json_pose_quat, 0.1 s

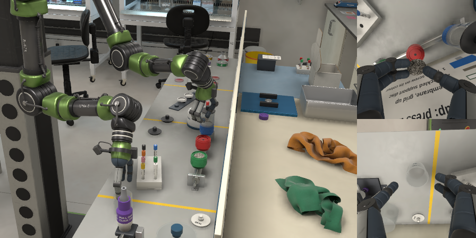R 387 -375 916, 0 0 -100, -7 100 0, 73, tips 0 -46 146, 12 45 147, -12 44 147. L 586 -11 989, -1 1 -100, 52 86 1, 22, tips 0 20 129, 12 -19 130, -12 -20 131. Base. Camera 707 -1334 1622, -14 89 -43, 98 18 3
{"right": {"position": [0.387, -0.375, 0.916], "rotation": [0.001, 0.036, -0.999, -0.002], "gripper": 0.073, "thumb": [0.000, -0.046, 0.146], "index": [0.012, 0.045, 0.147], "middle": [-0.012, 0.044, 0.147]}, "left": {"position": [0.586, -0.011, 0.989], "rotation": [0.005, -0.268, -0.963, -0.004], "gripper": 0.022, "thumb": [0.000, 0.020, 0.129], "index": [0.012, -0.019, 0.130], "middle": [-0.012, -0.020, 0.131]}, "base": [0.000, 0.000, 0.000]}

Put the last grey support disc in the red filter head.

{"right": {"gripper": 0.074, "middle": [-0.012, 0.045, 0.147]}, "left": {"position": [0.589, -0.018, 0.963], "rotation": [0.001, -0.291, -0.957, -0.003], "gripper": 0.007, "thumb": [0.000, 0.014, 0.127], "index": [0.012, -0.016, 0.129], "middle": [-0.012, -0.015, 0.129]}}
